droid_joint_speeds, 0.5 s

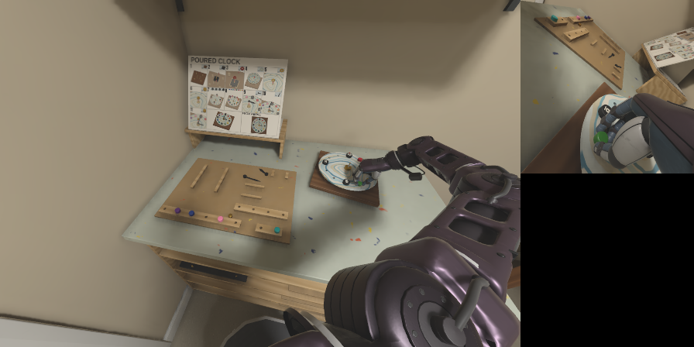R joints 105 99 -122 52 141 -74 -94, 280 -607 57, 5 4 -100, 82 57 7, 7, tips 13 29 103, 21 51 105, 3 47 105, -8 36 47, -18 35 43. Torso joints 603. Base. Head -34 44. Camera 118 -50 529, 60 -40 -69, -56 -83 0

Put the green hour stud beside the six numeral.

[0.00, 0.00, 0.01, 0.00, -0.01, 0.00, 0.01, 0.68, -0.003, -0.042, 0.010, 0.003, 0.031, 0.005, -0.001, 0.037, 0.006, 0.001, 0.000, 0.005, -0.001, -0.002, 0.005, 0.001, 0.000, 0.000, 0.000, 0.00, 0.00]
